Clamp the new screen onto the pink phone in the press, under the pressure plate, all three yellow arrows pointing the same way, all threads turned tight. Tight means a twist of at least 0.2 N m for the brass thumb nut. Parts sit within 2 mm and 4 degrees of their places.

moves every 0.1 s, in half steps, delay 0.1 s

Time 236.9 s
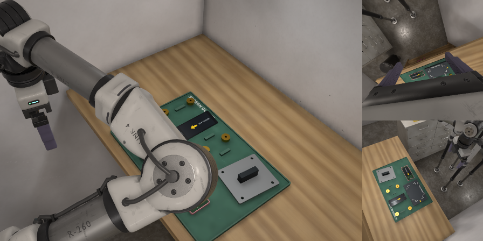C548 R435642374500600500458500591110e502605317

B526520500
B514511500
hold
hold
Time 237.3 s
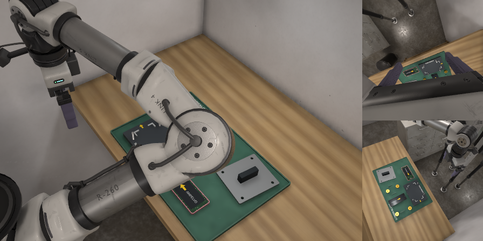C548 R441642386500600500458500591110e510605331

hold
hold
hold
hold
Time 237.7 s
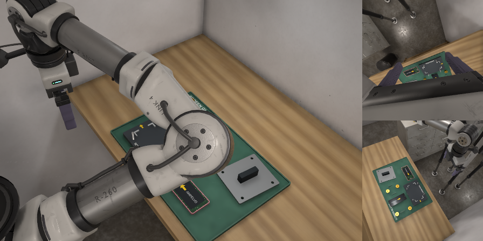C548 R440642385500600500458500591110e509605331

hold
R507506498500504500500
R518516498500510500460
R542538493500526500460
R569556489500540500460
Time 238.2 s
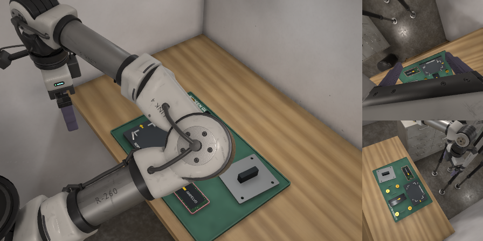C548 R442643385500600500461500592110e510606329

R587568487500552500500
R597574485500558500470
R601576484500560500500
R601574484499560499500
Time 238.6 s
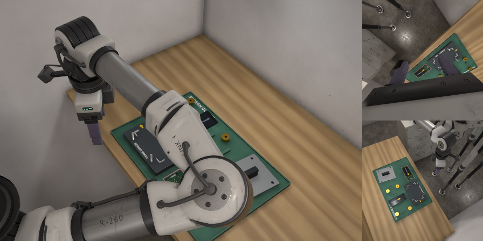C548 R459657382500600500496500600067e516613313

R601574484499558499500
R601574484501560499500
R601576484501560499500
R600576485500558497500
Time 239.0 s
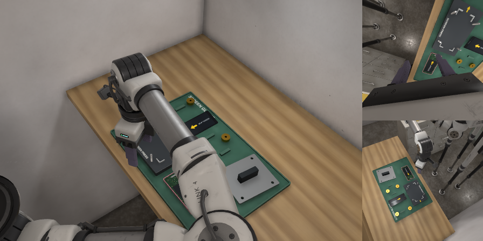C548 R481674379499600500540500592066e517621296

R594574485499556499500
R586574485499552499500
R562570490501538499500
R538564495501522499500
